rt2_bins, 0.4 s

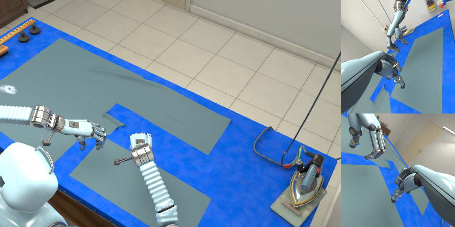R 549 -105 158, -2 -2 -100, 78 62 -3, 47, tips 16 57 128, 25 120 127, 6 120 127, -11 121 122, -27 124 106. L 476 71 154, 1 -1 -100, -69 73 -2, 44, tips 16 -58 128, 25 -118 127, 6 -120 127, -11 -121 122, -28 -124 106. Camera -272 -700 1478, 60 33 -73, 53 -84 5

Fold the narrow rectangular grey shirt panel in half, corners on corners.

0 151 197 100 128 128 166 146 128 128 128 128 128 128 128 128 128 128 128 128 128 128 128 107 135 97 128 127 83 146 128 128 128 128 128 128 128 128 128 128 128 128 128 128 128
